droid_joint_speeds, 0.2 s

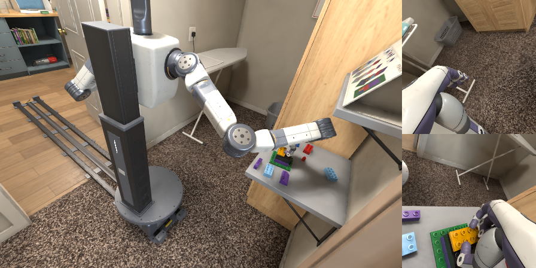R joints -43 54 64 78 99 -98 -86, 225 -656 57, -2 0 -100, 67 74 -1, 16, tips 17 25 107, 17 67 108, 6 45 63, -10 43 56, -22 42 51. L joints -31 33 22 134 59 -74 -31, 320 300 -11, 0 0 -100, -77 64 0, 96, tips 15 12 123, 21 -106 124, 4 -106 125, -13 -107 122, -28 -104 102. Torso joints 639. Camera -552 -631 610, 71 37 -60, 53 -85 10

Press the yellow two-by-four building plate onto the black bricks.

[0.02, 0.00, -0.04, -0.03, -0.01, 0.02, -0.03, 0.99, 0.000, 0.000, 0.000, 0.000, 0.000, 0.000, 0.000, 0.000, 0.000, 0.000, 0.000, 0.000, 0.000, 0.000, 0.000, 0.00, 0.00, 0.00, 0.00, 0.00, 0.00, 0.00, 0.00, 0.000, 0.000, 0.000, 0.000, 0.000, 0.000, 0.000, 0.000, 0.000, 0.000, 0.000, 0.000, 0.000, 0.000, 0.000, 0.000]
